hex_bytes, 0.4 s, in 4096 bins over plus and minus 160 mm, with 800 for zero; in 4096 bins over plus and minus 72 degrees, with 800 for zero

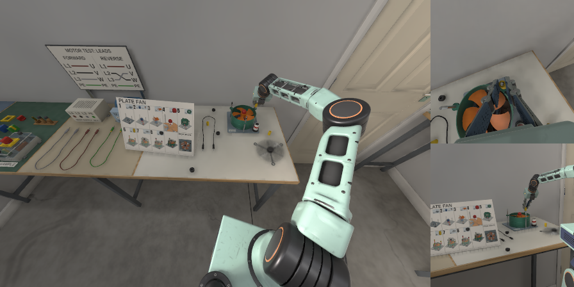R 271 568 782, 10 79 60, 99 0 -16, 16. Base. Camera 708, 0 79 62, 100 0 0

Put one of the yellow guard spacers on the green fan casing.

7A880A87D800800800CAC800800800
